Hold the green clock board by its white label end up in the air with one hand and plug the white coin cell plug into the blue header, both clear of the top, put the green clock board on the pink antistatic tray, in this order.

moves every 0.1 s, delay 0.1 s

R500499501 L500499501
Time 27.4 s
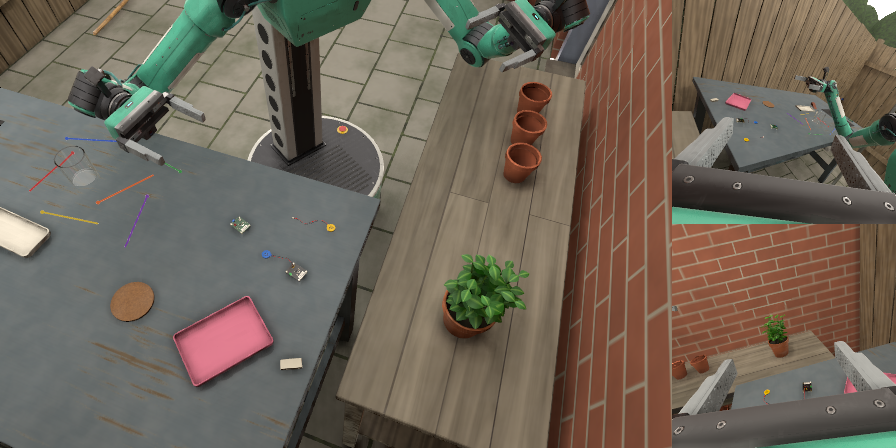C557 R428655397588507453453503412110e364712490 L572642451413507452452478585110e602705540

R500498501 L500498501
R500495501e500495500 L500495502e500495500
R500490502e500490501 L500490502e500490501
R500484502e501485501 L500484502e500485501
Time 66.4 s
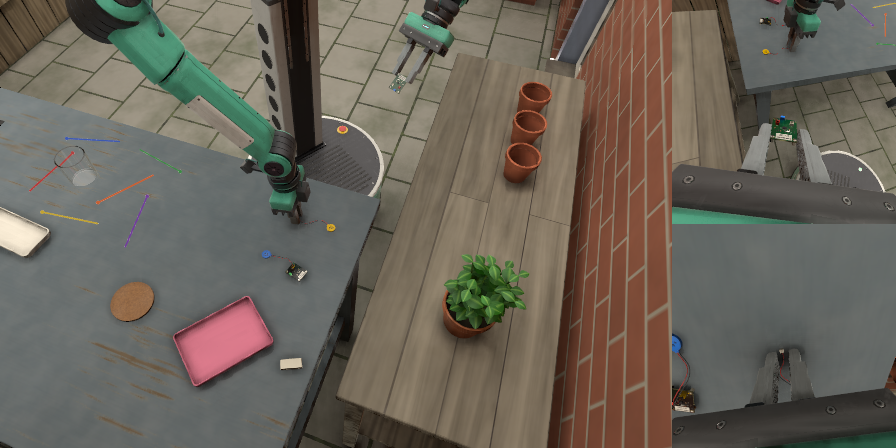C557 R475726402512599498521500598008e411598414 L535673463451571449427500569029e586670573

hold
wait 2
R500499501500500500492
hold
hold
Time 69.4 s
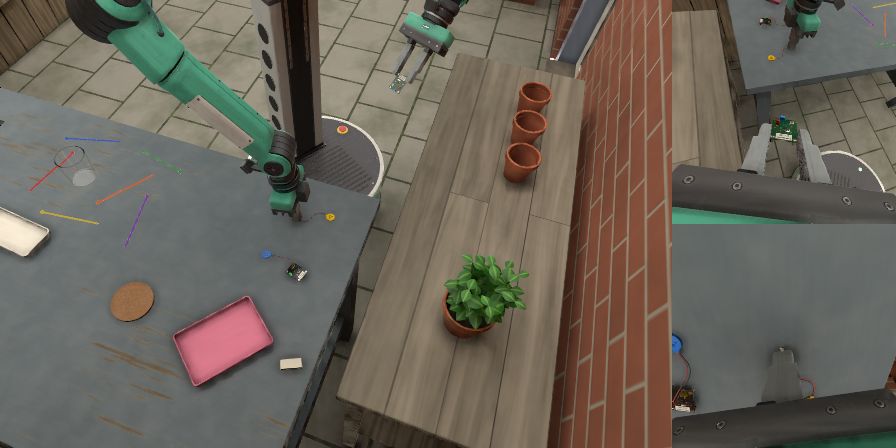C557 R475726402512599497521500598000e411598414 L535673463451571449427500569029e586670573

hold
hold
hold
R500501501500500500517
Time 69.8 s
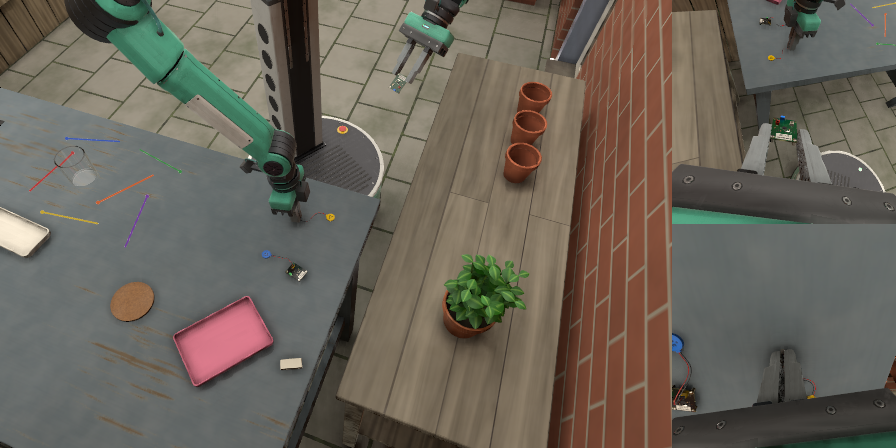C557 R475725402512599497521500598003e411598414 L535673463451571449427500569029e586670573

hold
R500501501
hold
hold
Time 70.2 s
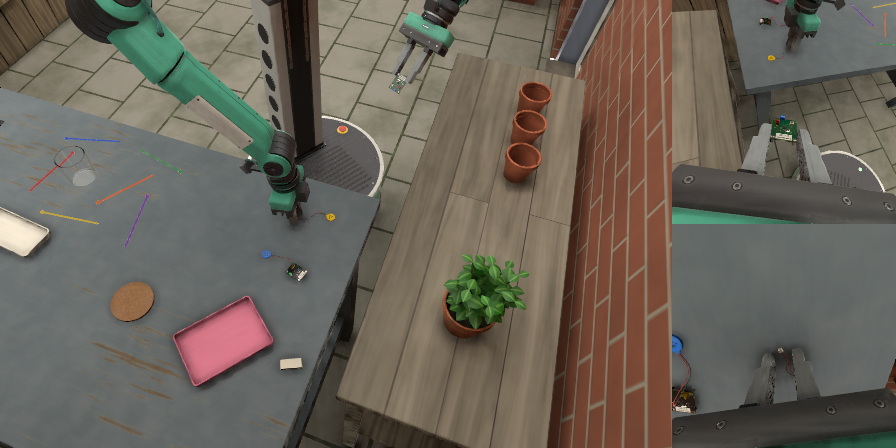C557 R475726402512599498521500598020e411598414 L535673463451571449427500569029e586670573

hold
hold
R501500503500496500500e528480491
R500499503500494500500e536474489
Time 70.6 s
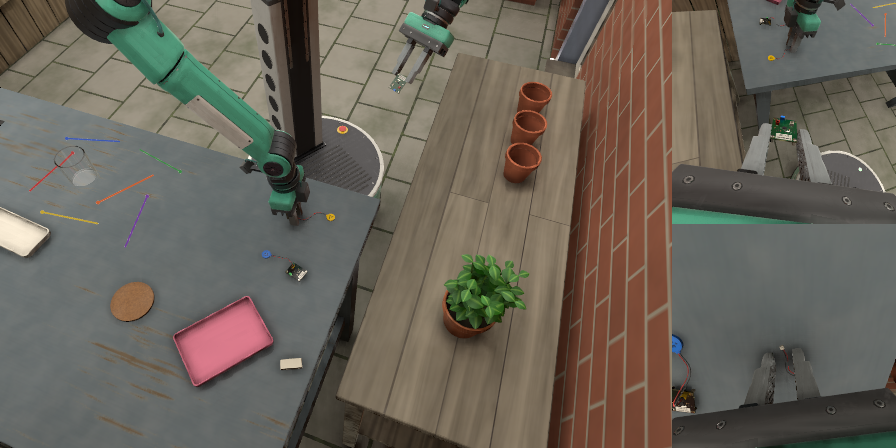C557 R475726402512599498521500598020e411598414 L535673463451571449427500569029e586670573

R499498502499495501500
hold
hold
hold
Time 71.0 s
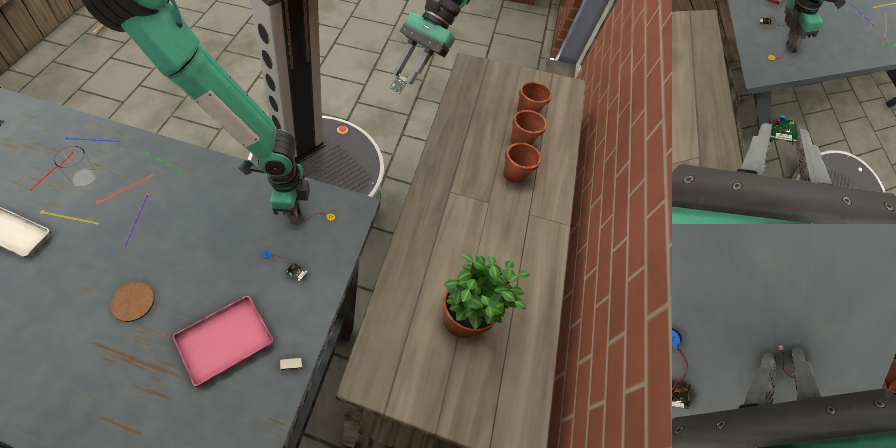C557 R475725402511599498515501599020e420591411 L535673463451571449427500569029e587671573

hold
hold
hold
hold
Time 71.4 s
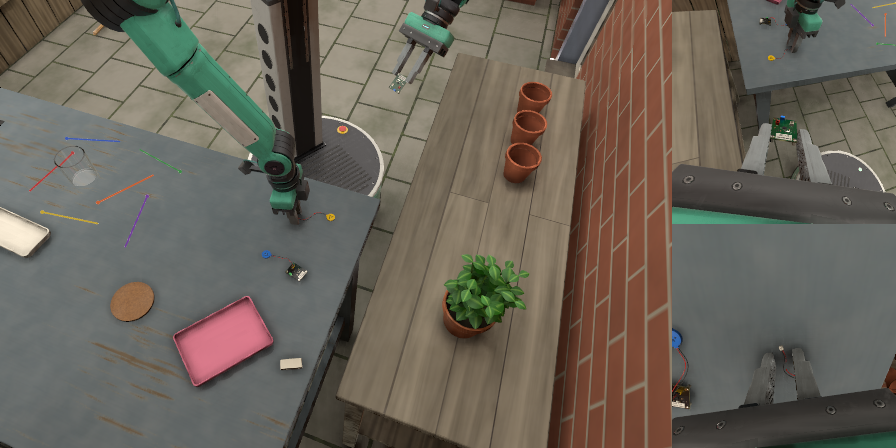C557 R475725402511599498515501599020e420591411 L535673463451571449427500569029e587671573

R501499501
hold
R501499501
hold
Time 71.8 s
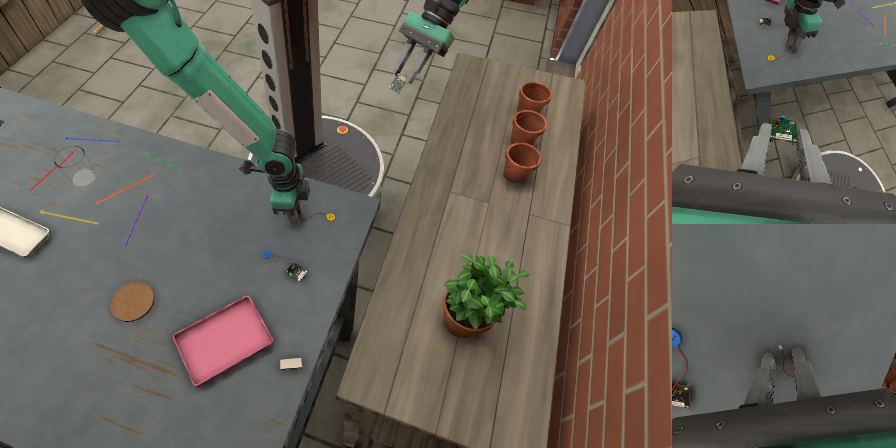C557 R475725402511599498515501599020e420591411 L535673463451571449427500569029e587671573

hold
R500493501
R500486501
R500474501500502500500e479491504
R499464502500505500508e465493508
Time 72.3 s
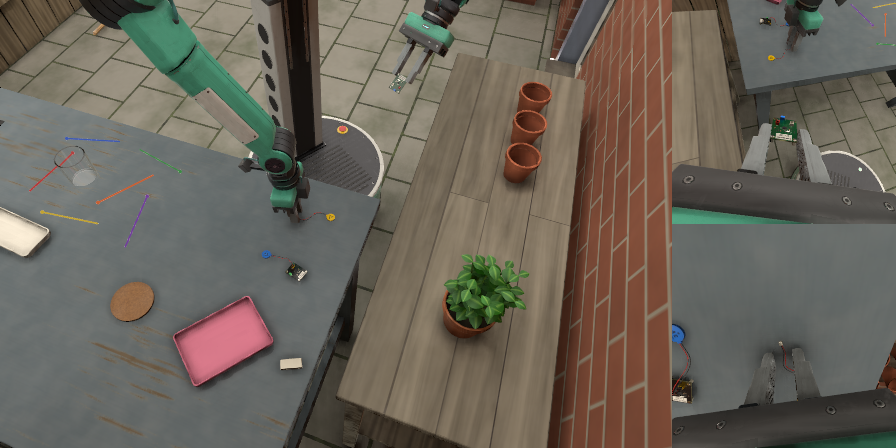C557 R475723402511599498515501599020e419590411 L535673463451571449427500569029e587671573

R498456502500507500500e456495512
R499454502500508500500e457499514
R500459501500507500500e465501513
R500469501500506500500e476502510
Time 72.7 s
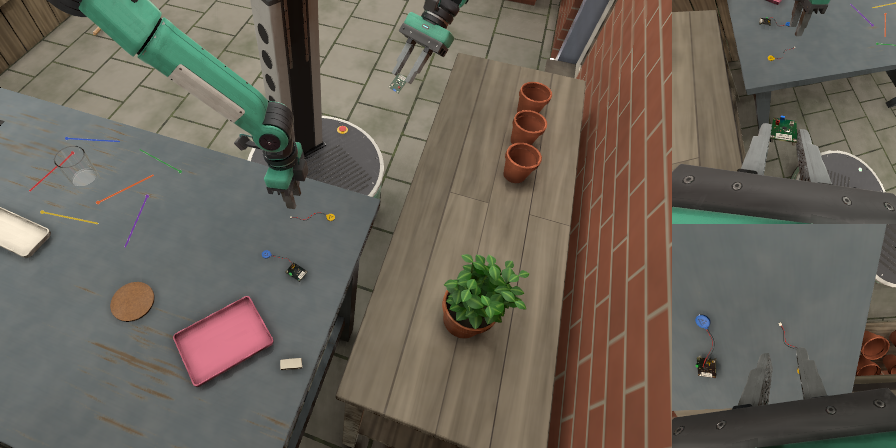C557 R475706402511599497524501597028e402587416 L534673463451571449427500569029e586670573

R500483501
hold
R500499501
hold
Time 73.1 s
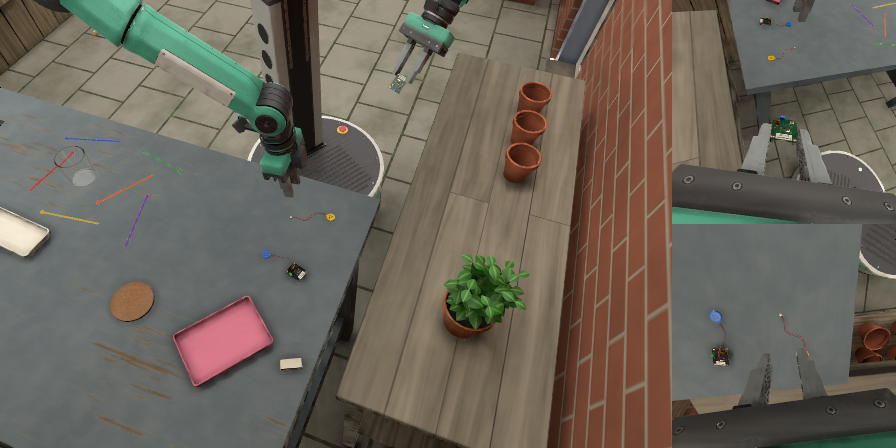C557 R475698402511599496529501596028e395587418 L535673463451571449427500569029e586670573

hold
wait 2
R503500503501502499500
R507500507503505497500
R513500511506509494500
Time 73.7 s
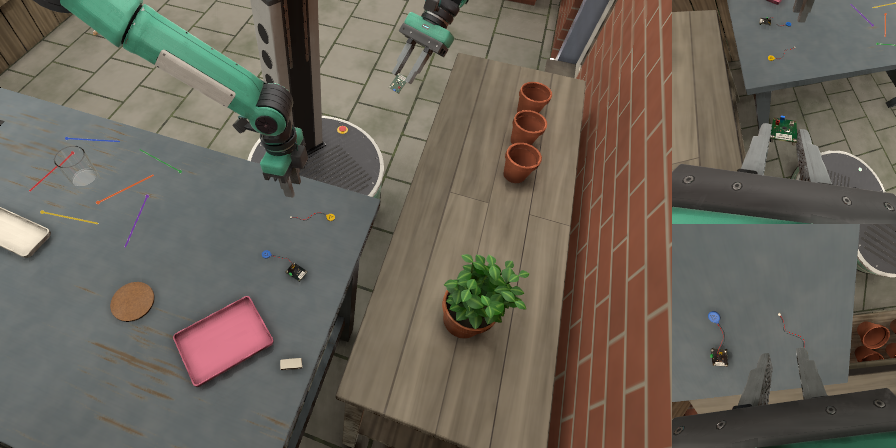C557 R476698403512599497531499595028e395587418 L535673463451571449427500569029e586670573

R518499515508512491500
R523498518511516489500
R527496520513520488500
R532493521516524486500
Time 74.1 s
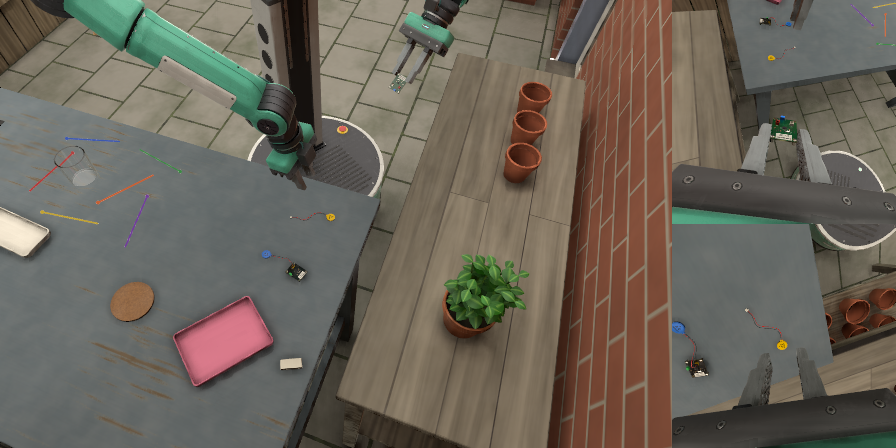C557 R484698409524597507548482586028e395590419 L535673463451571449427500569029e586670573

R537490521519528485500
R540486519522532484500
R542482516525535483500
R542478512529538483500
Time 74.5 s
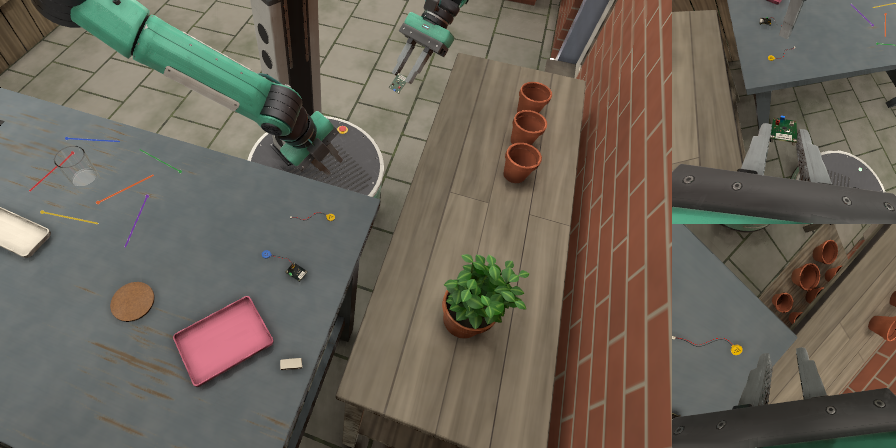C557 R499693417548586518570450550028e395594419 L535673463451571449427500569029e586670573

R541475505532541483500
R539473497535544483500
R535472488538546484500
R528473480541547484500
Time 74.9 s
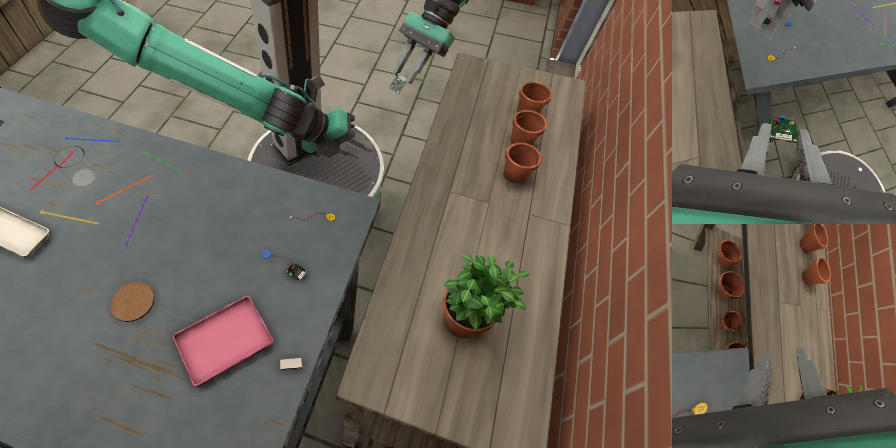C557 R516683418576563515565428475028e395600420 L535673463451571449427500569029e586670573

R521477472543549484500
R511483465545550485500
R502490461547550485500
R491498460548551485500
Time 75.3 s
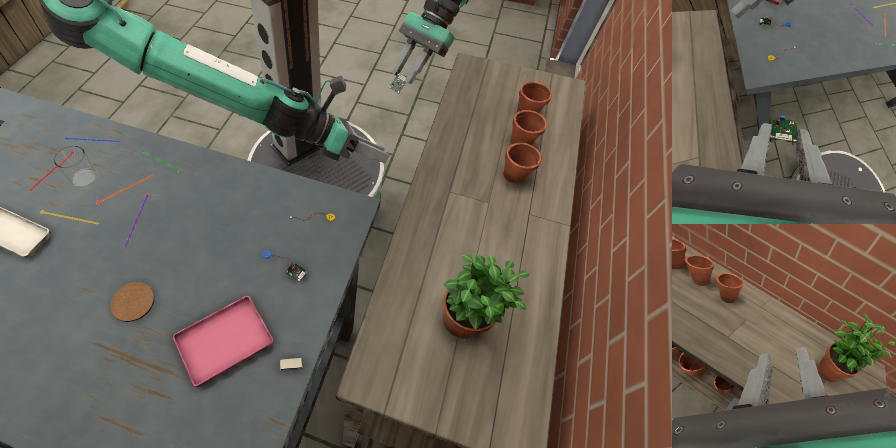C557 R523675405589545490509460409028e393606422 L535673463451571449427500569029e586670573

R482508461548551486500e492520510
R473516465547551487500e492521511
R466525472547551488500e493518510
R461530481546550489500e492515510
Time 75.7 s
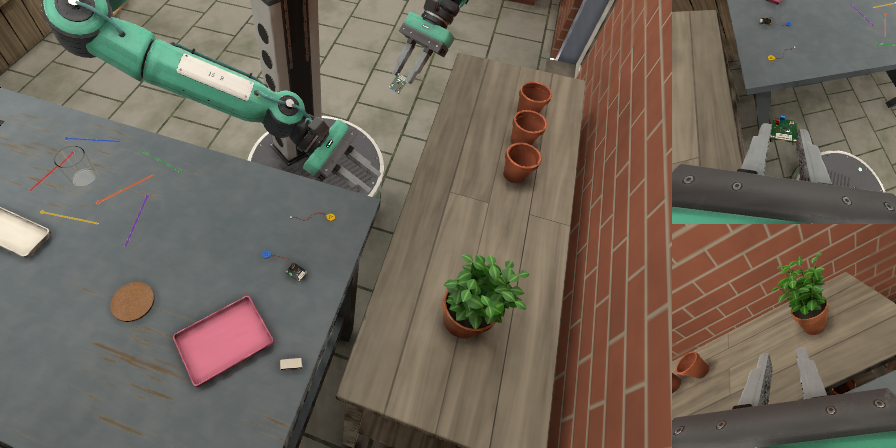C557 R515680389577548459441529424028e390613426 L535673463451571449427500569029e586670573

R458533489544550491500e493515510
R457532495541549492500
R459525499538548493500
R462518503535547494500e496506505
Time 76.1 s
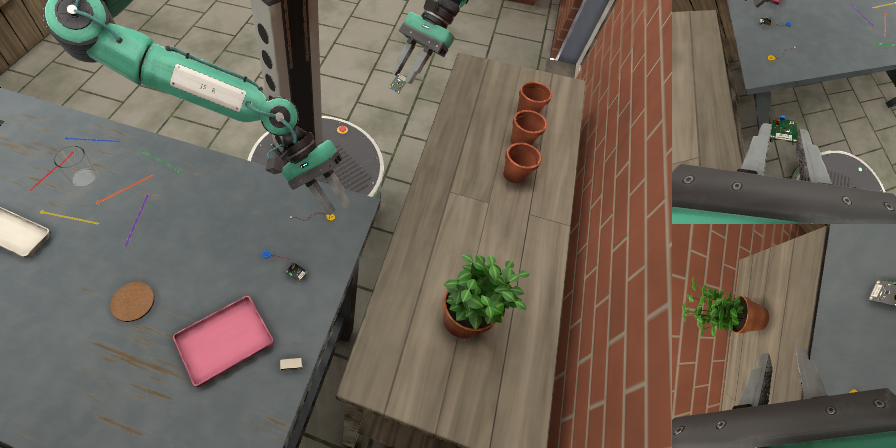C557 R499693384550571450421561508028e387619430 L535673463451571449427500569029e587670573

R466513509533544495500e496506505
R470510515530541496500e497506505
R473507518528537498500e497504504
R477505521526533500500e498504503
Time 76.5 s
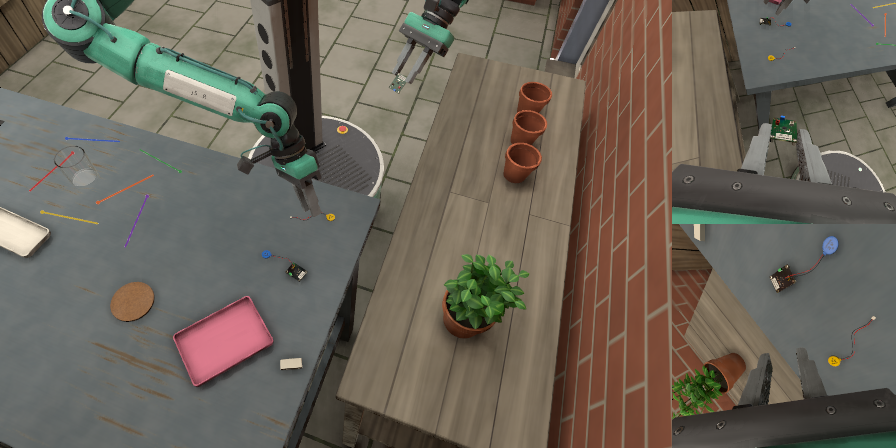C557 R485698388527589464452545575028e385621432 L535673463451571449427500569029e587670573

R481502522523529501500e499503502
R485499522520525501500e499503502
R488498521517521502500e499503502
R490497518514516502500e499503502
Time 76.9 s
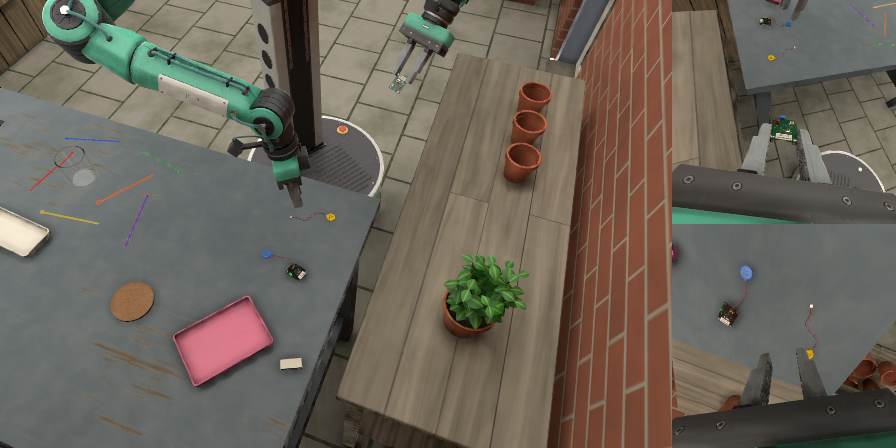C557 R477699397515598486487516598028e384622433 L535673463451571449427500569029e587670573

R493496515511512502500
R495497511508509501500
R497498508505506501500
hold
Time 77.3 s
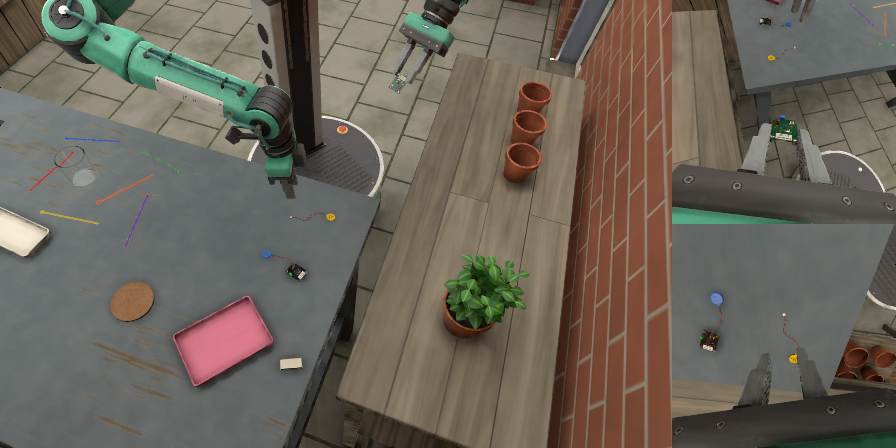C557 R474698402511599498503501600028e383623434 L535673463451571449427500569029e587671573

hold
R500500501500500500500
hold
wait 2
R500506501
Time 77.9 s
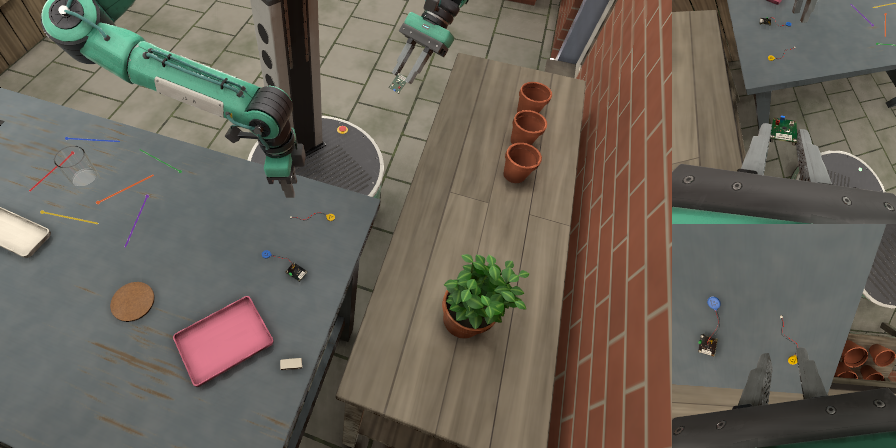C557 R474698403510599499505500600028e383623434 L535673463451571449427500569029e587671573

R500515501
R500524501
R500529501
R500532501
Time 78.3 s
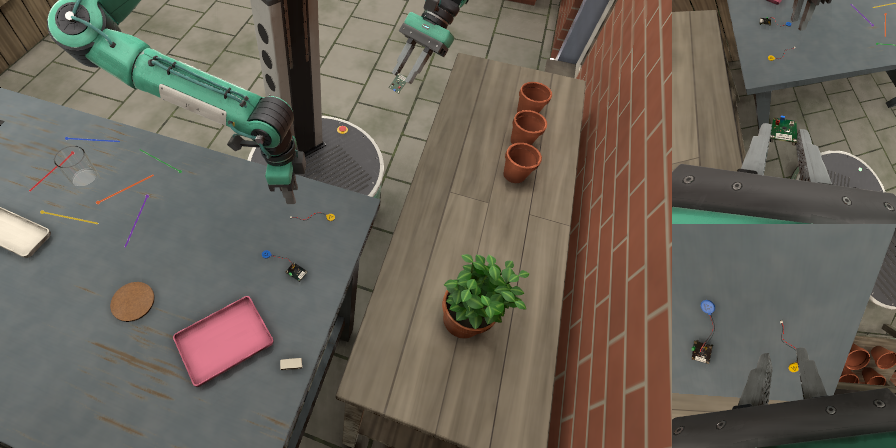C557 R474706402510599500505500600028e384625434 L535673463451571449427500569029e587671573

R499532501
R500526501
R500519501
R500510501
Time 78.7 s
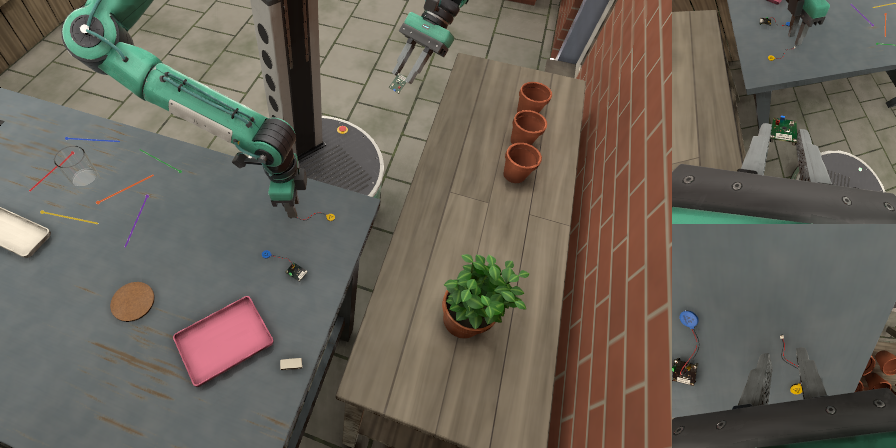C557 R474718402510599500505500600028e387631436 L535673463451571449427500569029e587671573

hold
hold
hold
R500500501
R500502501500499500500
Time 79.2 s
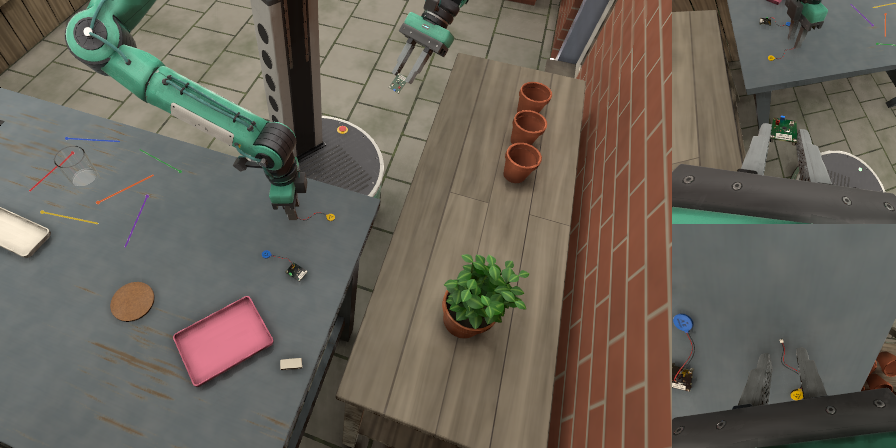C557 R474720402511599499505500600028e388632436 L535673463451571449427500569029e587671573

R500504501
R500504501500499500500
R500504501
R500504501500499500500
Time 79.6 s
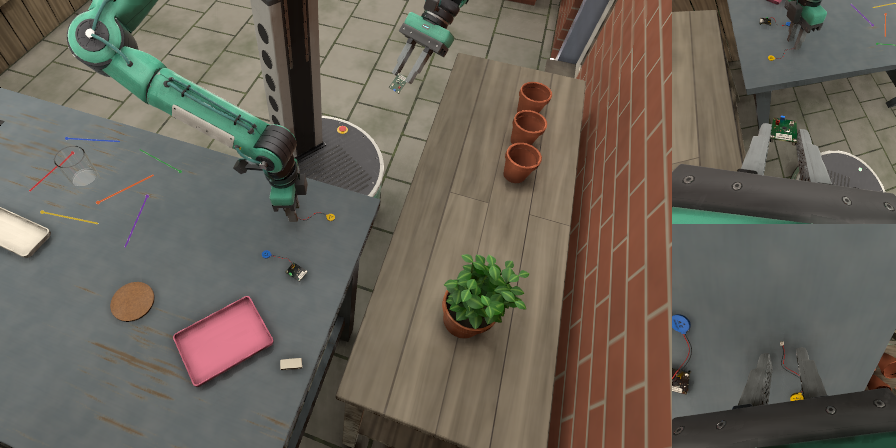C557 R474722402511599500503500600028e388633436 L535673463451571449427500569029e587671573

R500505501
R500505500500499500500
R500504500
R500504501
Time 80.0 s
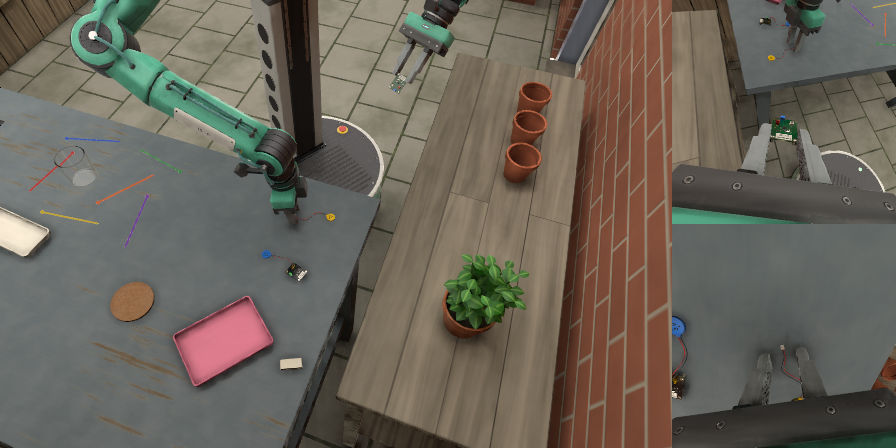C557 R474724402510599500502500600028e389634436 L535673463451571449427500569029e587671573

R500503501
R500502501
R500501501
R500502501
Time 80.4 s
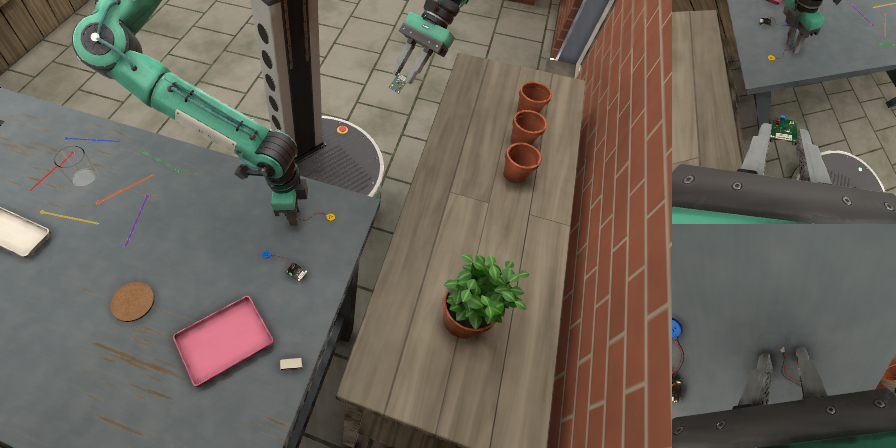C557 R474725402511599500502500600028e389635437 L535673463451571449427500569029e587671573

R500502501
R500499501
hold
hold
hold
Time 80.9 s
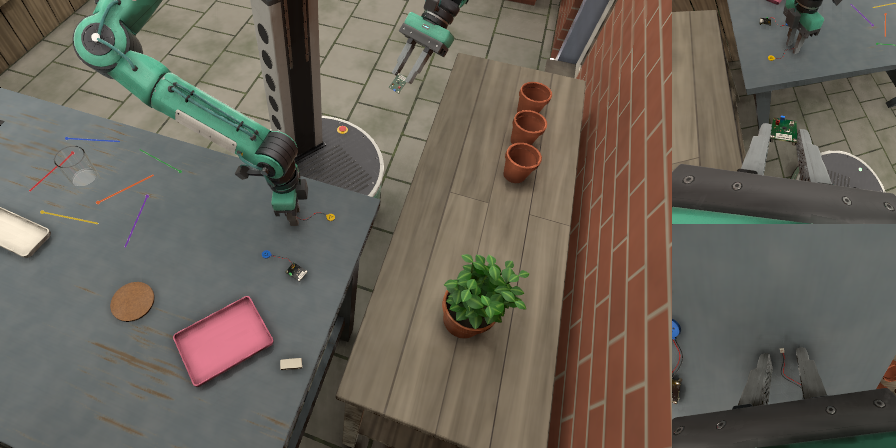C557 R474726402510599500502500600028e390635437 L535673463451571449427500569029e587671573

hold
hold
hold
R499499501500500500481
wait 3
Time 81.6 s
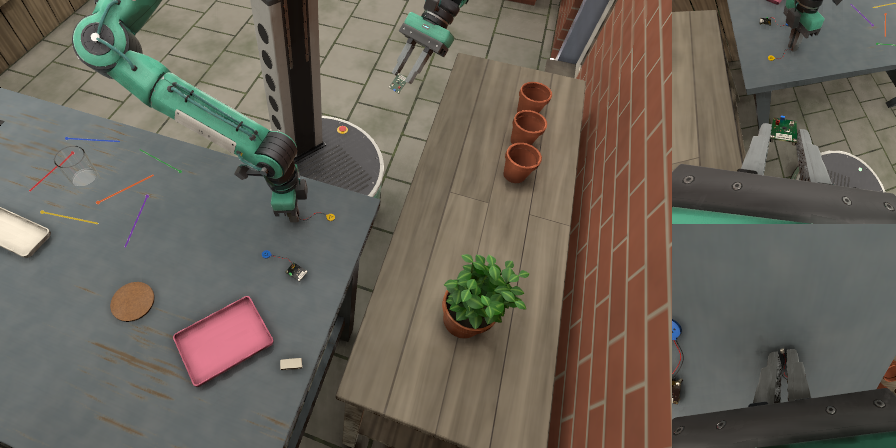C557 R474725402511599500502500600008e389635437 L535673463451571449427500569029e587671573

hold
hold
hold
R501499501
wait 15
R499500501
hold
hold
hold
hold
hold
hold
hold
hold
hold
R500499501
hold
hold
hold
hold
hold
R500499501500500501500
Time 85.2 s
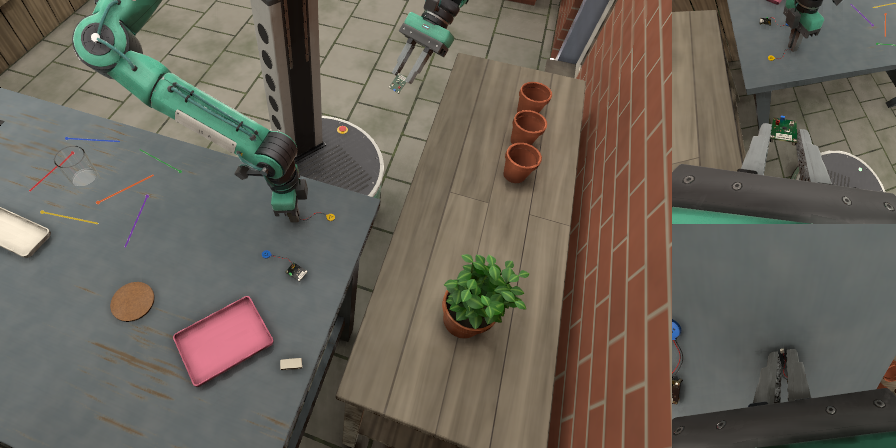C557 R474725402511599500502500600008e389635437 L535673463451571449427500569029e587671573

hold
hold
hold
R500499501499500499500
hold
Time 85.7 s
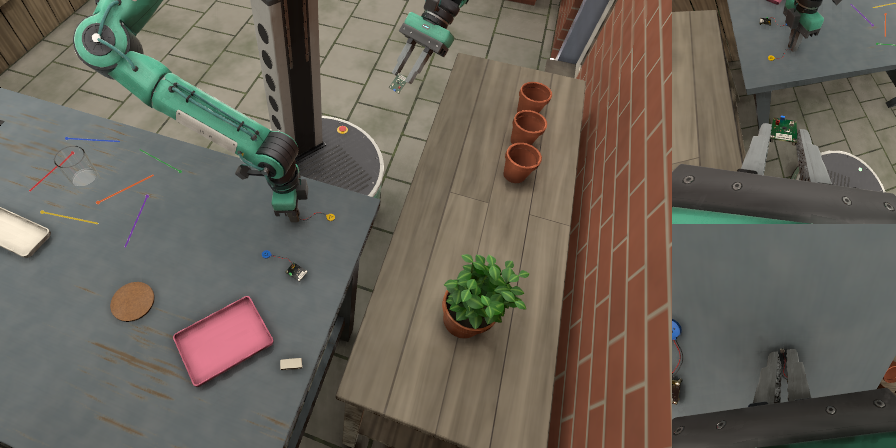C557 R474725402510600500502499600008e390635436 L535673463451571449427500569029e587671573

R500499501500500499500
hold
hold
hold
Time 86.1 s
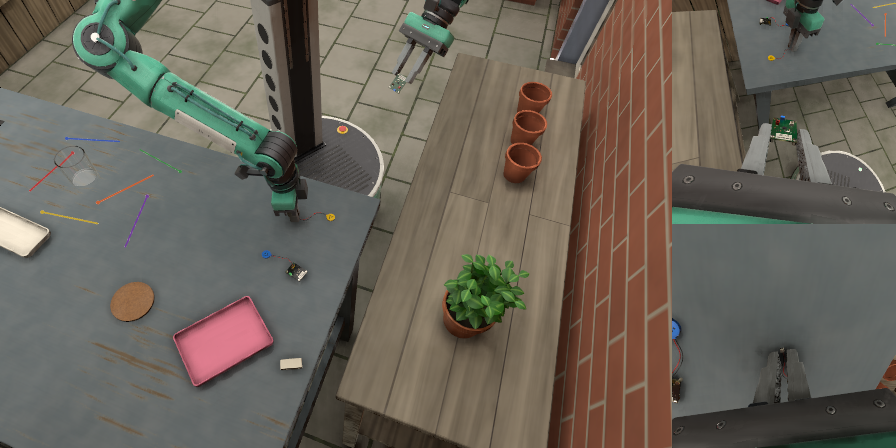C557 R474725402511599500502500600008e389635437 L535673463451571449427500569029e587671573

hold
hold
R499500501
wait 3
R500500501500500501500
R500500501500500502500
hold
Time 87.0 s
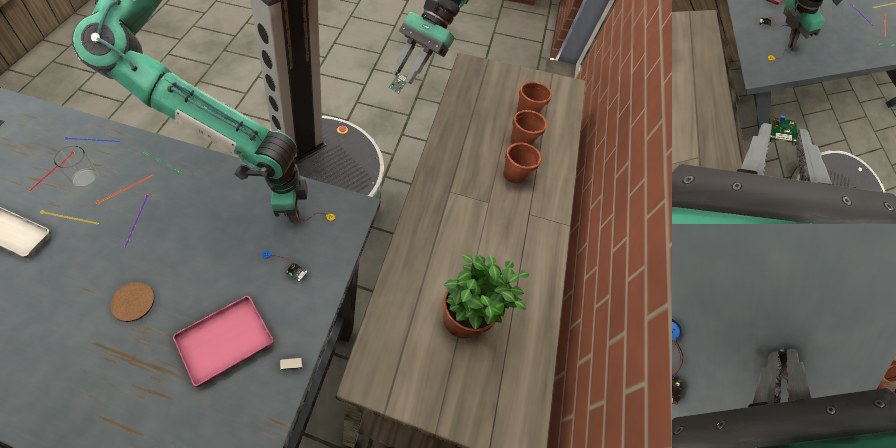C557 R474726402510599500502500600008e389635437 L535673463451571449427500569029e587671573

hold
hold
R500499501500500499500
R500499500499500497500
hold
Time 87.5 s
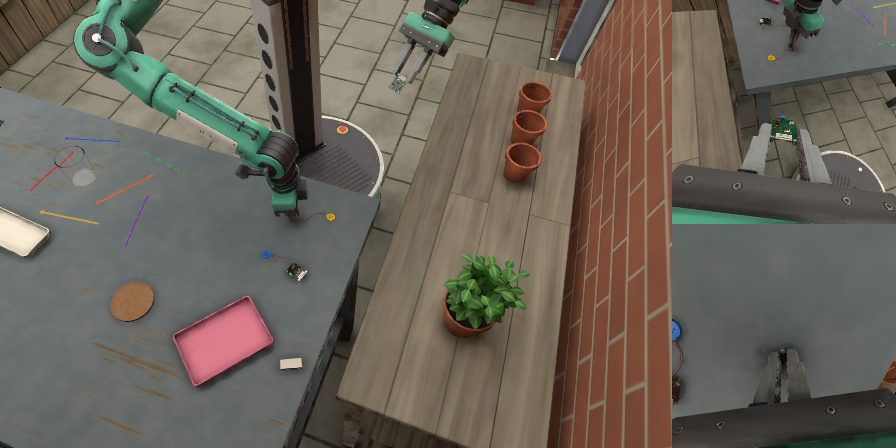C557 R474726402510600500502500600008e390635437 L535673463451571449427500569029e587671573

hold
hold
R500499502500500501500
R500499502500500502500
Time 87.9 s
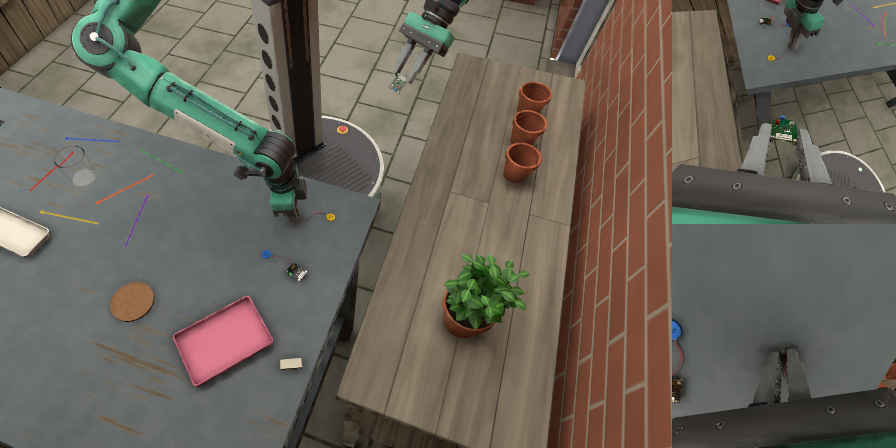C557 R474725402512599499502500600008e389635437 L535673463451571449427500569029e587671573

R500499501500500502500
hold
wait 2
R500499501500500499500
hold
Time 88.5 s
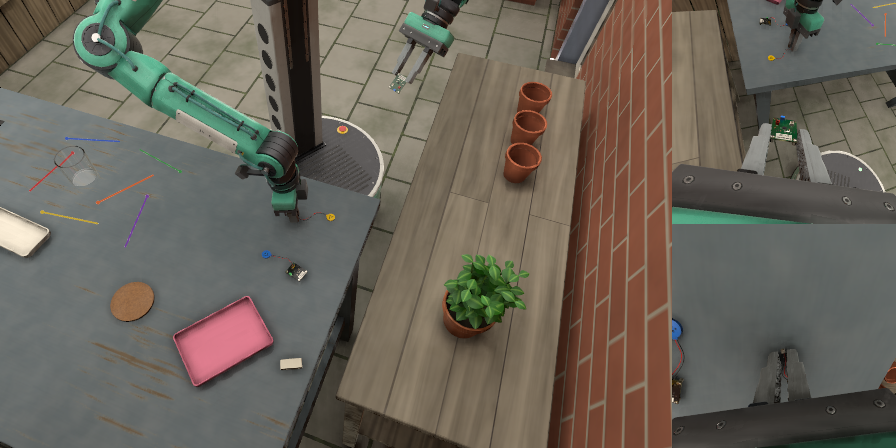C557 R474725402510600500502500600008e390635437 L535673463451571449427500569029e587671573

R500499501500500499500
hold
R500500501
hold
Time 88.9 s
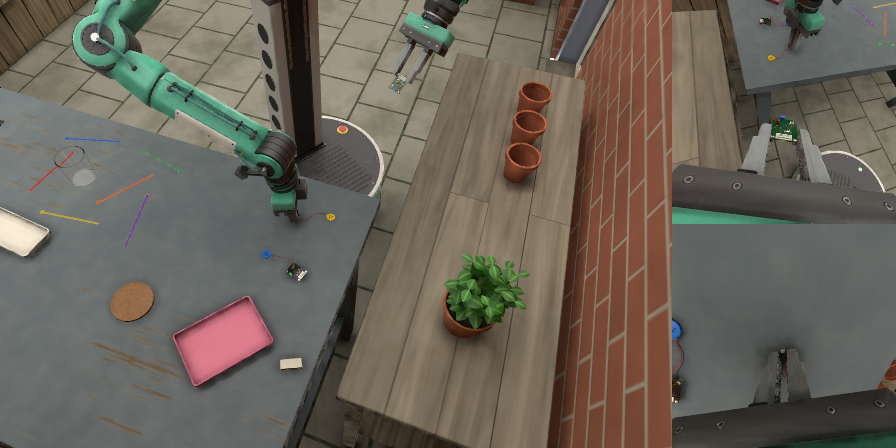C557 R474725402511599500502500600008e389635437 L535673463451571449427500569029e587671573

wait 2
R500499501500500501500
hold
R500499501500500501500
hold
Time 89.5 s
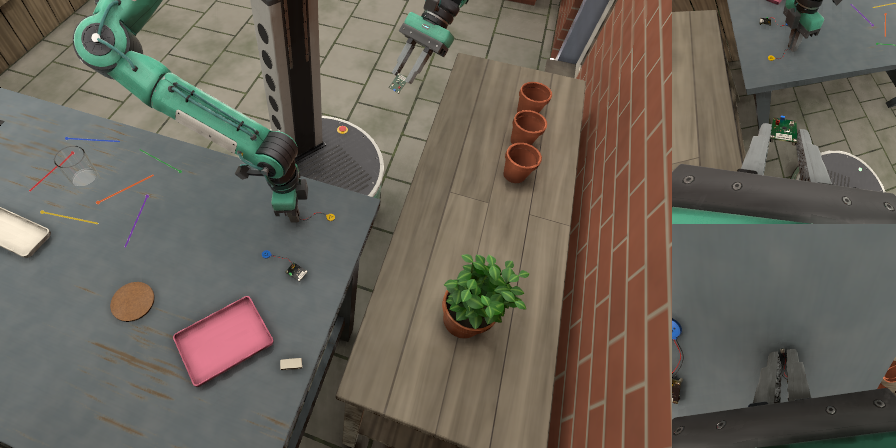C557 R474725402510599500502500600008e390635437 L535673463451571449427500569029e587671573

hold
R500499501500500499500
R501499501500500498500
R500499501
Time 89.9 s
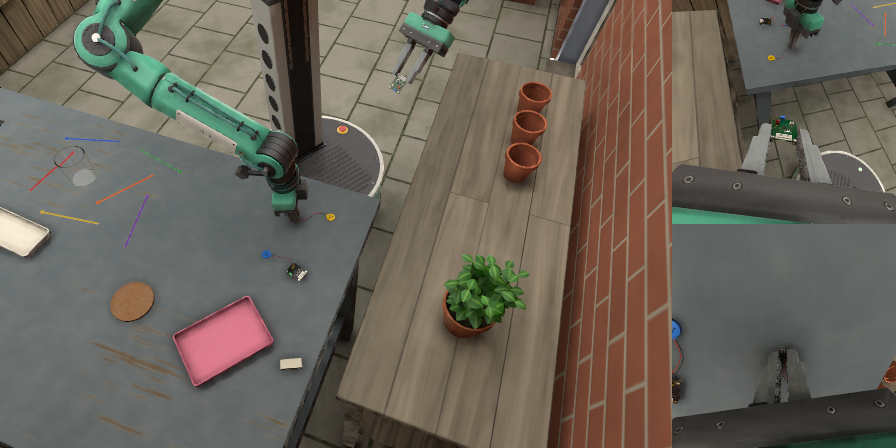C557 R474725402510599500502500600008e390635437 L535673463451571449427500569029e587671573

hold
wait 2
R500499501500500501500
R500499501500500502500
hold
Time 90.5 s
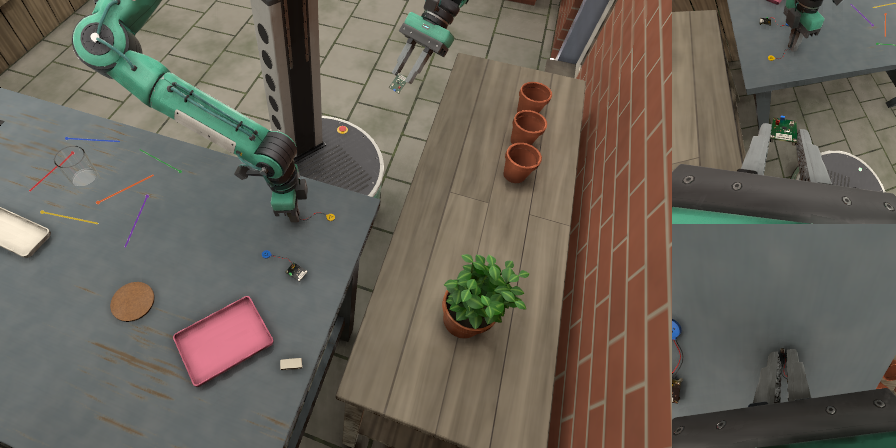C557 R474725402511599500502500600008e389635437 L535673463451571449427500569029e587671573

R500500501
hold
hold
hold
R500499501500500500492
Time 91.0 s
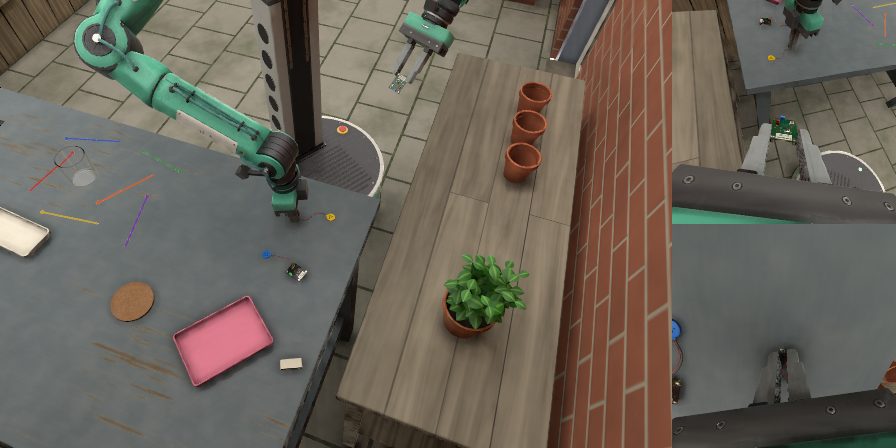C557 R474726402509600500502500600008e390635437 L535673463451571449427500569029e587671573

hold
hold
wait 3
R502493501
R504486501
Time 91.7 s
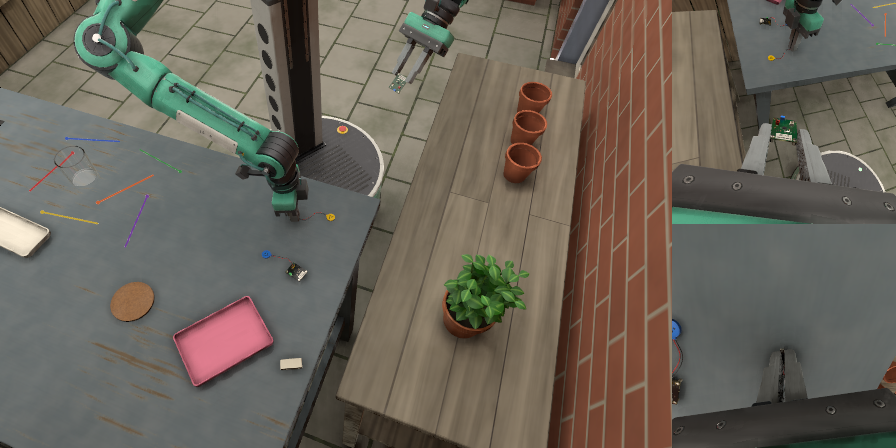C557 R474726402509600500502499600003e390635436 L535673463451571449427500569029e587671573

R506478501
R509471501
R513464500
R518460501
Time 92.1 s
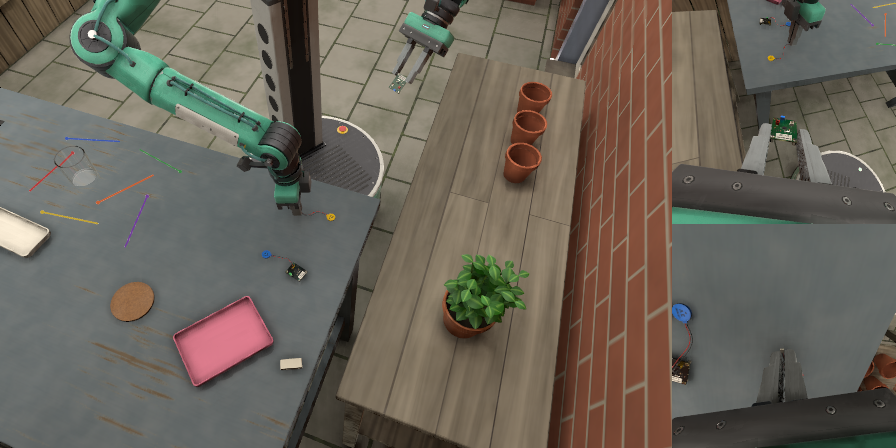C557 R477717402509600500502500600003e389633435 L535673463451571449427500569029e587671573

R521458502501502500500
R521461505502505500500
R518470509503510501500
R516479513505515502500
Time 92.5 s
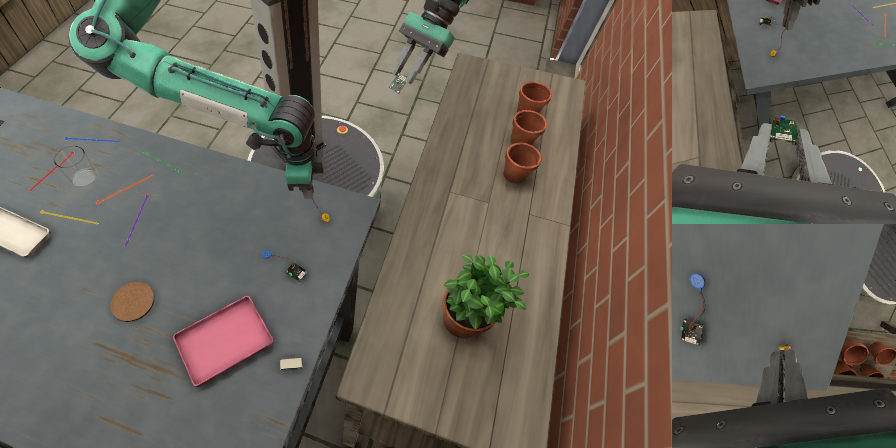C557 R484701403509600501505499600003e392630432 L535673463451571449427500569029e587671573

R514487514506518502500
R513492515506518502500
R511495515506518502500
R510496515506518502500
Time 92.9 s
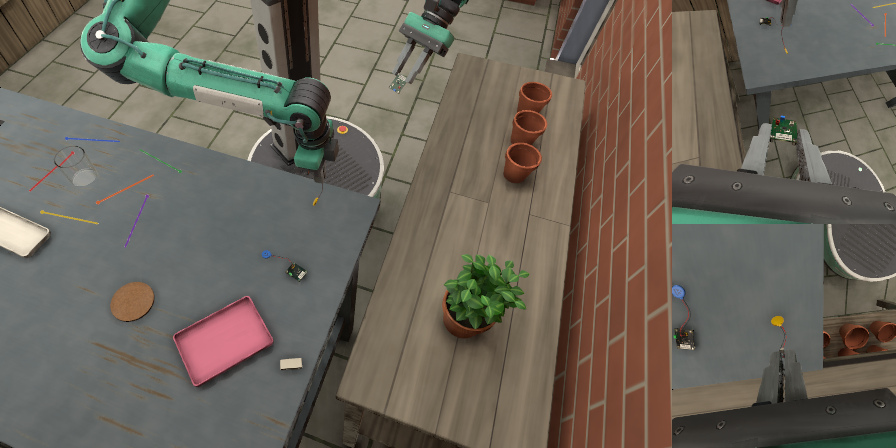C557 R490695408507600506529492595003e397632430 L535673463451571449427500569029e587671573

R510497515506518502500
R510497516506517502500
R510497516506517502500
R510497515506518503500
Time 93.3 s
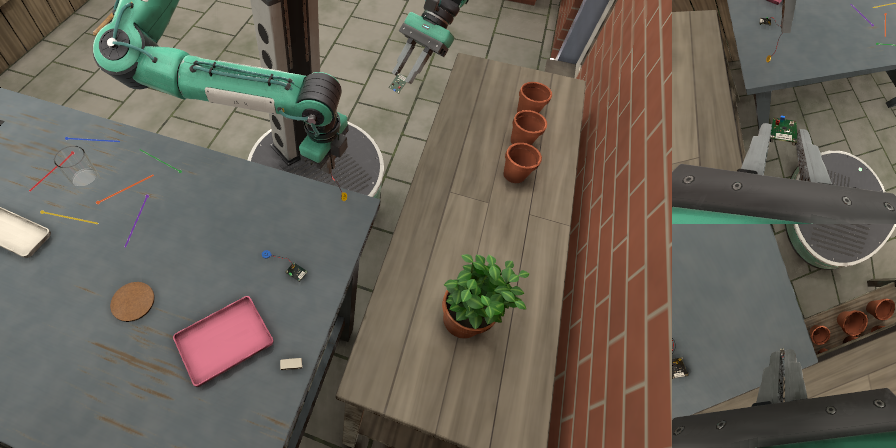C557 R495693414506599513553486584003e401635431 L535673463451571449427500569029e587671573

R510497515506518502500e509505499
R510497515506518502500
R510496515506518502500
R511497515506518502500
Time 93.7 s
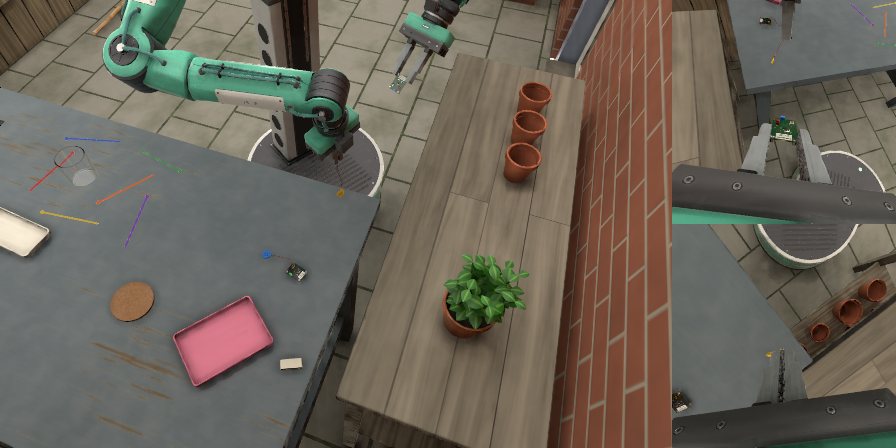C557 R499692420507598520573482566003e405638431 L535673463451571449427500569029e587671573

R511497515506518502500
R510497515506518502500
R510496514506518502500
R511496514506518502500
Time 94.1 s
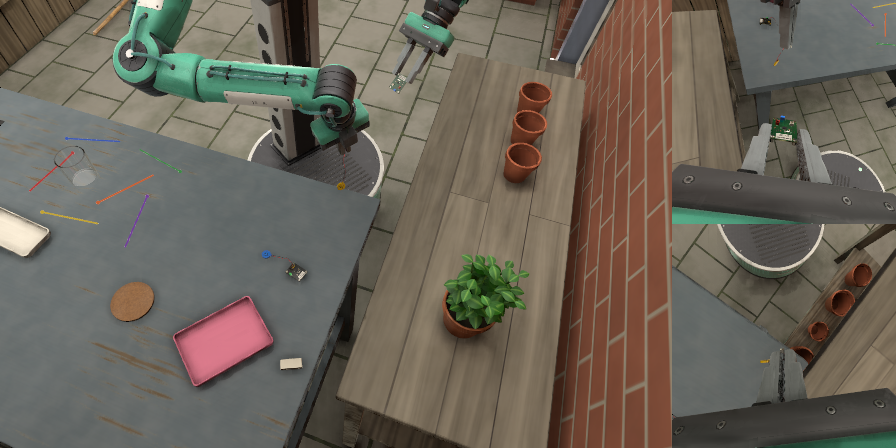C557 R503691426509596526588480543003e407641432 L535673463451571449427500569029e587671573

R511497515506518502500
R511497515506517502500
R511496515506517502500
R511496514506518502500
